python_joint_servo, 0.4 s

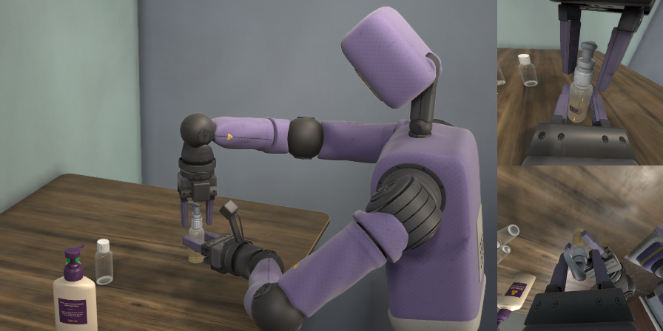R joints 95 5 -72 54 -105 101 104, 471 -13 122, 1 0 -100, -83 -56 0, 36. L joints 56 29 -84 102 134 52 100, 474 -13 81, 93 -37 1, -37 -93 0, 29. Torso joints 245. Camera -72 1326 781, 29 -89 -35, -95 -32 2
right.servo_j([1.651, 0.079, -1.254, 0.946, -1.828, 1.770, 1.807])
right.gripper.move(0.036)
left.servo_j([0.981, 0.505, -1.470, 1.777, 2.338, 0.908, 1.737])
left.gripper.move(0.029)
torso.move(0.245)

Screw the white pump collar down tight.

right.servo_j([1.672, 0.079, -1.294, 0.917, -1.788, 1.745, 1.107])
right.gripper.move(0.068)
left.gripper.move(0.023)
